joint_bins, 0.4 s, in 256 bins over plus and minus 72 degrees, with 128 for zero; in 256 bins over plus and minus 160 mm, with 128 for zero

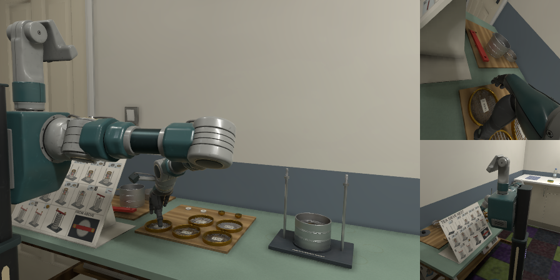R joints 69 99 -96 141 61 -34 15, 332 -233 45, 1 1 -100, 81 59 2, 96, tips 15 -17 121, 21 110 122, 4 111 123, -13 112 119, -28 109 99. Torso joints 638. Base. Camera -577 -657 416, 96 25 -10, 25 -97 2

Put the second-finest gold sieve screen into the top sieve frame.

124 125 121 124 114 137 135 237 128 133 131 128 122 131 128 122 131 128 124 131 128 124 131 128 128 128 128
